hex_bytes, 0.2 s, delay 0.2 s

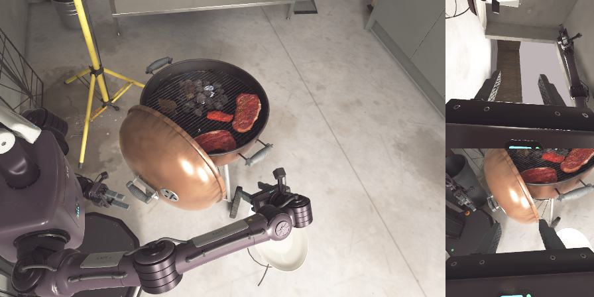R 166 891 479, -43 66 62, 87 11 48, 62. L -280 1197 566, 93 -13 -35, -12 -99 5, 63. Camera 1788, 7 82 57, 100 -9 0

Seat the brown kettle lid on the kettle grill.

8008008008008008006EB8CB6C477B8439CA80C6D9
